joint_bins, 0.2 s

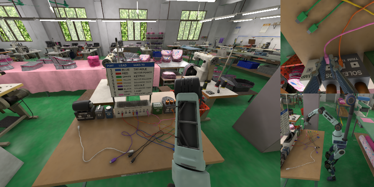R joints 16 52 -19 79 33 32 -52, 651 -316 90, 35 -13 -93, -1 99 -15, 13. Torso joints 366. Base. Head -6 32. Camera 8 126 724, 84 -9 -53, -10 -99 0

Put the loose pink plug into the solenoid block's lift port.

128 136 126 114 127 134 133 0 128 128 128 128 128 128
